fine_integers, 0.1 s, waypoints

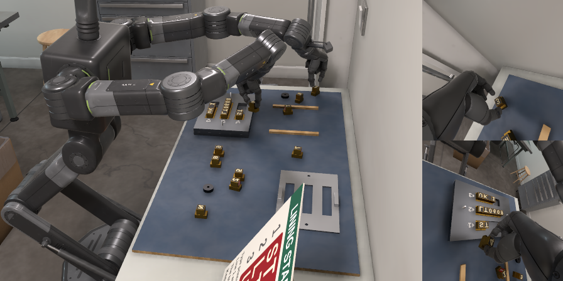R 506 46 973, 21 6 -97, -81 56 -14, 7, tips 15 30 125, 16 59 126, 7 45 63, -10 43 56, -22 42 51. L 700 271 946, 0 -1 -100, -57 -82 1, 17, tips 15 -25 124, 15 -70 126, 7 -43 74, -10 -40 66, -21 -39 60. Base. Camera 639 -1216 1670, -18 82 -55, 98 18 -5
50554,4604,97284,-13707,25793,-674,742,1532,2973,12455,1610,5950,12614,669,4480,6287,-1032,4269,5599,-2187,4188,5101,69979,27118,94607,29924,-9328,49,1680,1494,-2460,12445,1511,-6967,12592,655,-4314,7437,-978,-4011,6585,-2100,-3865,5989,0,0,0

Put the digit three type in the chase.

46591,8149,97023,-19324,21846,-405,0,1712,4257,12065,1728,4623,12185,667,4479,6274,-1038,4335,5594,-2129,4123,5105,69977,27132,94512,29908,-9420,-13,1651,1502,-2445,12447,1582,-6865,12583,651,-4318,7451,-987,-4101,6517,-2071,-3857,5997,31,-41,4
